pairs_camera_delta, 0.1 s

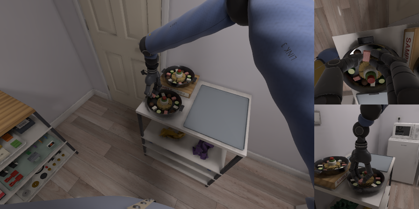R -28 -73 945, 0 67 74, 62 -58 52, 18, tips 0 -21 176, 15 20 178, -15 18 178. Camera 738, 0 -67 -75

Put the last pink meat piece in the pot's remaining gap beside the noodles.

position x=+0 y=+3 z=+4 rotation rx=+0.5 ry=-0.5 rz=+0.6 grip=-14 thumb thumb_x=+0 thumb_y=+4 thumb_z=-1 index index_x=+0 index_y=-3 index_z=-1 middle middle_x=+0 middle_y=-4 middle_z=-1
